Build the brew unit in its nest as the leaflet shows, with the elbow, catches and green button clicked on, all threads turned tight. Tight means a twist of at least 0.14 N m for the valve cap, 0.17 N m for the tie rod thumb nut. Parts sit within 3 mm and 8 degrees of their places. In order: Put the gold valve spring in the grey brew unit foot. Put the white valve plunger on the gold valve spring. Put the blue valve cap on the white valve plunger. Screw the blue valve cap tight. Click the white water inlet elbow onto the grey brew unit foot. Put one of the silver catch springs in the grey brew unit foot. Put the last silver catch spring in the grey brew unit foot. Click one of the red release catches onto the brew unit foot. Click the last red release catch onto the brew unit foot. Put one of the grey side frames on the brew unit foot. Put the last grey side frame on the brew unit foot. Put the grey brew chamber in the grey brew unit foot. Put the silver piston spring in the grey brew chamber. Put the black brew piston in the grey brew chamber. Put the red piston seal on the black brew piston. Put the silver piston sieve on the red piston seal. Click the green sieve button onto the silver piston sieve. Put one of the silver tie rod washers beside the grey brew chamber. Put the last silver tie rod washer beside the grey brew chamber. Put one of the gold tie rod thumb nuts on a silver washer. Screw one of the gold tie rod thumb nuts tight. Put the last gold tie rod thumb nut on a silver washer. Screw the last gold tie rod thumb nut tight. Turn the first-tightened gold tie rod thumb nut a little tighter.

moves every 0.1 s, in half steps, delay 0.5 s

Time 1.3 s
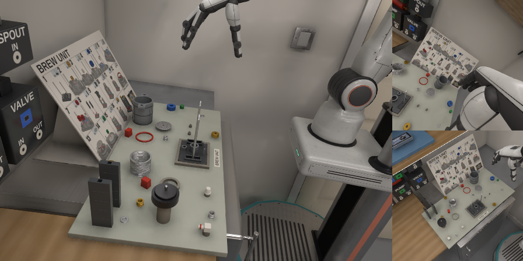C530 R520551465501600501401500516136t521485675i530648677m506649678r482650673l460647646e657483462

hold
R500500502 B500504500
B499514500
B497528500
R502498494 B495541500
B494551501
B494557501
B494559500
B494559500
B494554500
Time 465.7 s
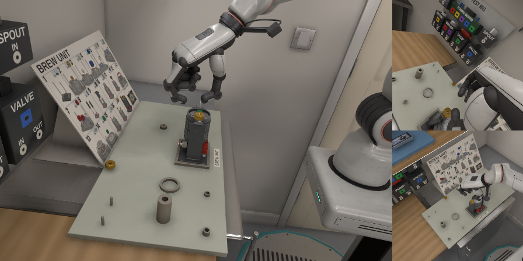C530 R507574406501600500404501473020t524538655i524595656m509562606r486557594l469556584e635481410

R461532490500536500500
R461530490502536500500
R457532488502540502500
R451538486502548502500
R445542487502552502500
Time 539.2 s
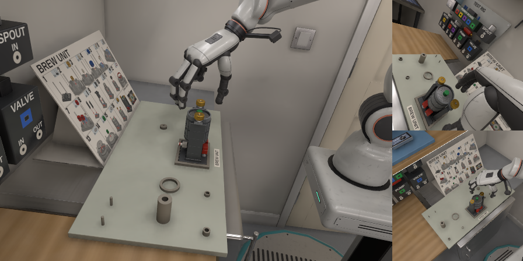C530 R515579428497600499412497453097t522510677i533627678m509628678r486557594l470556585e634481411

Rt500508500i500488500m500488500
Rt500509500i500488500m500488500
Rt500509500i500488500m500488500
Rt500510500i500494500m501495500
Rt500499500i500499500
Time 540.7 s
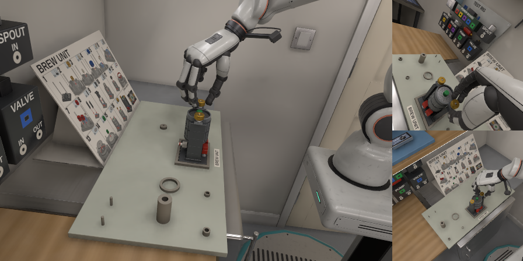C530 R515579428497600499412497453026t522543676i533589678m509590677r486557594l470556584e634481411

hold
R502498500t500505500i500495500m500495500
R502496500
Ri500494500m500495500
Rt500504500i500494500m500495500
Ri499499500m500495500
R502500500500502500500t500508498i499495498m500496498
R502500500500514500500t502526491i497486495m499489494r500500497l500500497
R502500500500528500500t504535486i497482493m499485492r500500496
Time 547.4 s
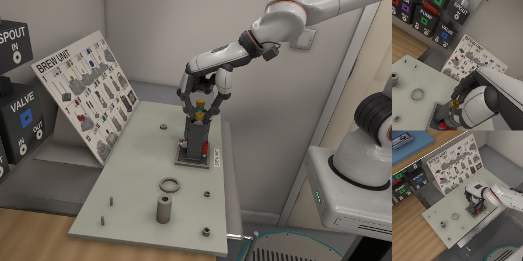C530 R514579407497600502403497523020t521547677i533588678m508587678r486557594l470556585e647482410

R498498500502534500500r500500496
R500496500502534500500r500501496l500501497
R500498500500534500500i494478491r500501496l500501497
R500498500500536498500
R500498500500536498500t512543479r500501496l500501497
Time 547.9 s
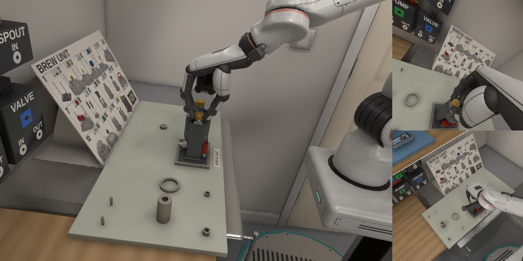C530 R514579407497600502414496551012t520551675i535584677m509583677r486557589l470557580e643481411

R500500500500534498500
R502498502500532498500t515543480m497476488r499501497l500501497
R502498502500520498500t516543479r499502498
hold
hold
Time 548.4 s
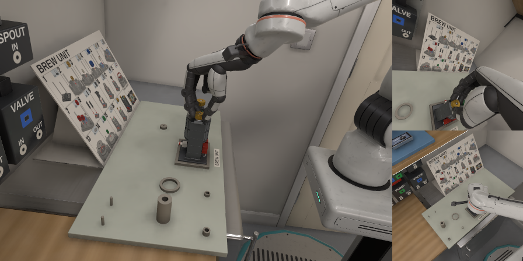C530 R514579407497600504436495577011t515551675i534582677m510585678r486558583l469558575e635481409

R502500502500514500500t517542480i495478491r500502499
R502500502500526500500
R502500500500530500500
R502500502500532498500
R502500502500532498500
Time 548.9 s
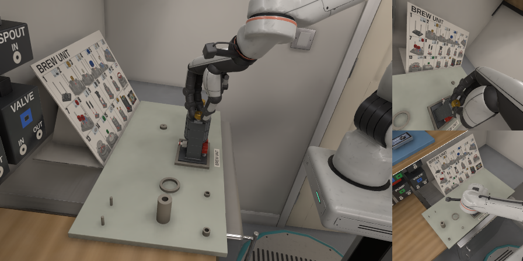C530 R514579406498600504448496585009t515552674i534582677m506583677r486560580l469559572e630481407

R502500502500528498500
R502500504500518500500
Rt516543479i496477490
R504498504
hold
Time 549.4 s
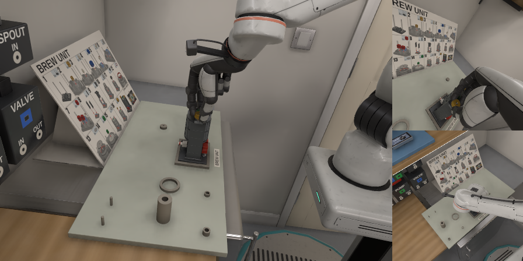C530 R513579406499600505472495596010t518552675i533583677m505583677r486561579l469559572e622483404

Rt512532487i495482493m501484492
Rt504511497i498494498m501494498
Rt499500500i499501500m500501500
Rt500499500i500501500m500502500
Rt500499500i500502500m499502500
Rt501499500i500502500m500502500
Rt501495500i499506500m500505500r500499502l500499502
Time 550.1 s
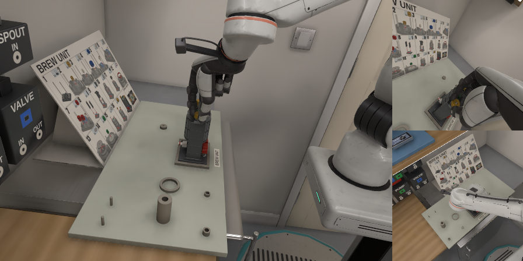C530 R513579406499600505479495598010t519551675i535582677m506582677r486561579l469559572e619483403

Rt503495500i499507500m502505500r500500505
Rt503495500i499505500m502504500r500498505l501497507
Rt502498500i499501500m503502500r500497509l501498505
Rt501500501l502497505
Rr499501505l501498504
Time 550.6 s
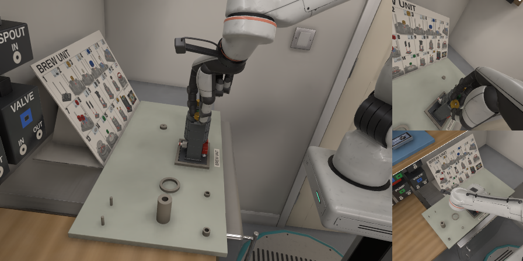C530 R514579406499600505480495598019t518546676i535586678m505586677r486561580l469559573e619483403

Rr500500503
Rr500500503l500500502
Rl500501502
Rr500499502
Rl501501502
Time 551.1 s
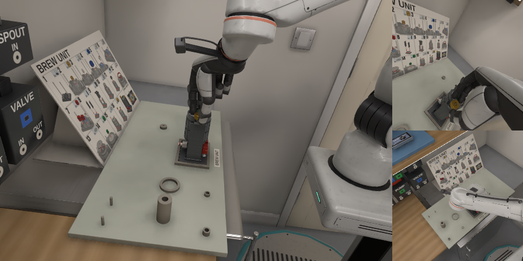C530 R514579406499600505480495598027t521542677i534590678m509590677r486558590l470555580e619483403

R502494502
R502478502500498500500
R506458502498492500500
R526440507498474498500
R551430512498458498500
R571426515498452500500
R577430514498452500500
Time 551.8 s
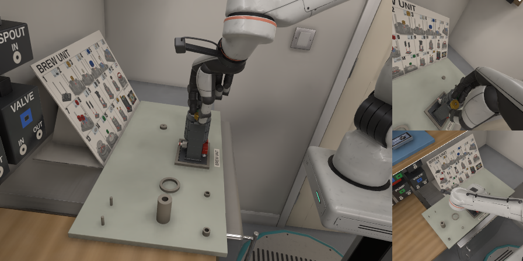C530 R514578406500600505480495598027t521543677i534590678m509590677r486557594l470555584e620483404

R571440513498456498500
R563450513498462498500
R547470510498472498500
R530490507498482498500
R514502503500490498500
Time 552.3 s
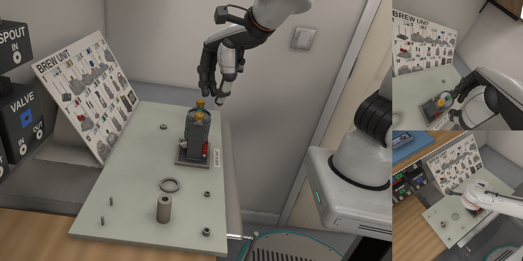C530 R525561408499600503449497586027t521543677i534590678m509590677r486557594l470555584e648482413

hold
R500500500
hold
hold
hold
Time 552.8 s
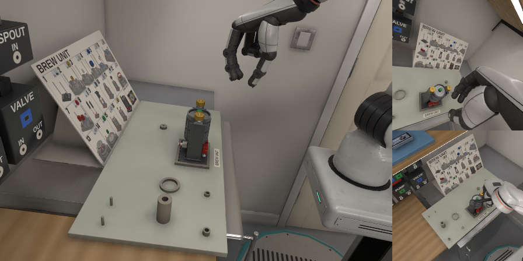C530 R539552411500600501427499568027t521543677i534590678m509590677r486557594l470555584e667486417

hold
hold
hold
hold
hold
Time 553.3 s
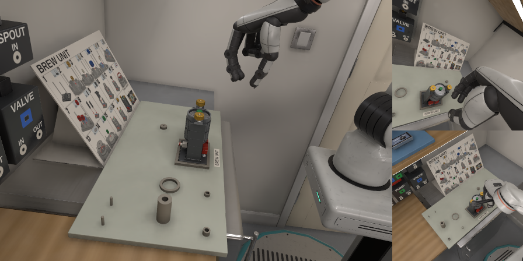C530 R539552411500600502427499568027t521543677i534590678m509590677r486557594l470555584e667486417

hold
hold
hold
hold
hold
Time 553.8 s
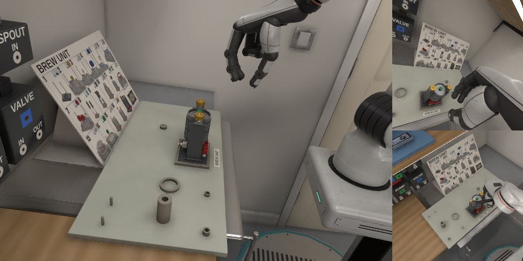C530 R539552411500600502427499568027t521543677i534590678m509590677r486557594l470555584e666486417

done
